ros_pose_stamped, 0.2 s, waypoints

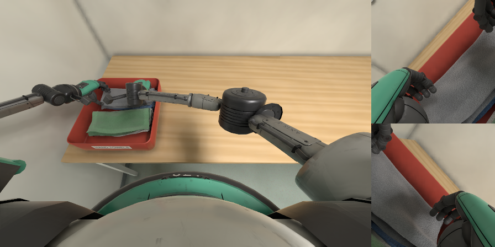R 520 211 875, 22 0 -98, 94 26 21, 56, tips 15 11 125, 21 82 125, 4 82 125, -12 83 121, -28 85 109. L 518 409 877, 24 0 -97, -94 25 -23, 56, tips 15 -11 125, 21 -82 125, 4 -82 125, -12 -83 122, -28 -85 109. Base. Head 0 57. Camera 93 0 1355, 49 0 -87, 0 -100 0
right_pose: {position: {x: 0.5203, y: 0.2113, z: 0.8750}, orientation: {x: 0.606, y: 0.787, z: 0.067, w: 0.089}}
right_gripper: {position: 0.0561}
right_thumb: {thumb_x: 0.0151, thumb_y: 0.0114, thumb_z: 0.1247}
right_index: {index_x: 0.0212, index_y: 0.0823, index_z: 0.1251}
right_middle: {middle_x: 0.0040, middle_y: 0.0825, middle_z: 0.1252}
right_ring: {ring_x: -0.0123, ring_y: 0.0826, ring_z: 0.1213}
right_little: {little_x: -0.0278, little_y: 0.0850, little_z: 0.1090}
left_pose: {position: {x: 0.5178, y: 0.4087, z: 0.8773}, orientation: {x: -0.606, y: 0.786, z: -0.073, w: 0.094}}
left_gripper: {position: 0.0557}
left_thumb: {thumb_x: 0.0151, thumb_y: -0.0112, thumb_z: 0.1246}
left_index: {index_x: 0.0208, index_y: -0.0818, index_z: 0.1252}
left_middle: {middle_x: 0.0037, middle_y: -0.0821, middle_z: 0.1255}
left_ring: {ring_x: -0.0125, ring_y: -0.0828, ring_z: 0.1217}
left_little: {little_x: -0.0277, little_y: -0.0848, little_z: 0.1090}
base: {forward: 0.0000, left: 0.0000, turn_left: 0.000}
head: {pan: -0.001, tilt: 0.999}

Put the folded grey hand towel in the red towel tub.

right_pose: {position: {x: 0.5223, y: 0.2115, z: 0.8956}, orientation: {x: 0.606, y: 0.787, z: 0.072, w: 0.094}}
right_gripper: {position: 0.0560}
right_thumb: {thumb_x: 0.0152, thumb_y: 0.0115, thumb_z: 0.1248}
right_index: {index_x: 0.0213, index_y: 0.0824, index_z: 0.1251}
right_middle: {middle_x: 0.0044, middle_y: 0.0821, middle_z: 0.1247}
right_ring: {ring_x: -0.0122, ring_y: 0.0826, ring_z: 0.1212}
right_little: {little_x: -0.0280, little_y: 0.0848, little_z: 0.1091}
left_pose: {position: {x: 0.5188, y: 0.4079, z: 0.8978}, orientation: {x: -0.606, y: 0.786, z: -0.074, w: 0.094}}
left_gripper: {position: 0.0550}
left_thumb: {thumb_x: 0.0148, thumb_y: -0.0111, thumb_z: 0.1244}
left_middle: {middle_x: 0.0037, middle_y: -0.0823, middle_z: 0.1255}
left_ring: {ring_x: -0.0121, ring_y: -0.0825, ring_z: 0.1213}
left_little: {little_x: -0.0279, little_y: -0.0847, little_z: 0.1089}
base: {forward: 0.0000, left: 0.0005, turn_left: 0.000}
head: {pan: 0.015, tilt: 0.997}
